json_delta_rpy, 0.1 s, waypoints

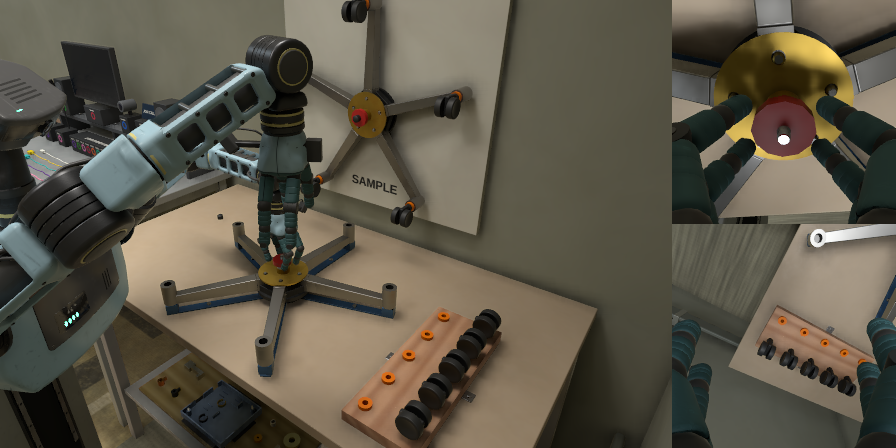R 474 35 398, 0 0 -100, 0 100 0, 112, tips 19 -66 131, 19 66 131, -19 66 131, -19 -66 131. L 357 380 104, 0 0 -100, 81 -58 0, 43, tips 18 30 131, 19 -30 131, -19 -30 131, -19 30 131. Base. Camera 639 -575 715, -13 88 -46, 99 15 -1

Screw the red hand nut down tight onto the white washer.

{"right": {"position": {"x": 0.7, "y": -0.1, "z": 0.4}, "rotation": {"roll": 0.1, "pitch": -0.1, "yaw": 0.0}}, "left": {"position": {"x": 0.4, "y": -0.2, "z": -0.2}, "rotation": {"roll": 0.1, "pitch": 0.0, "yaw": 44.2}, "thumb": {"thumb_x": 0.0, "thumb_y": 0.2, "thumb_z": 0.0}, "index": {"index_x": 0.0, "index_y": 0.2, "index_z": 0.0}, "middle": {"middle_x": 0.0, "middle_y": -0.9, "middle_z": 0.0}, "ring": {"ring_x": 0.0, "ring_y": 0.5, "ring_z": 0.0}}, "base": {"forward": 0.1, "left": -0.1, "turn_left": 0.0}}
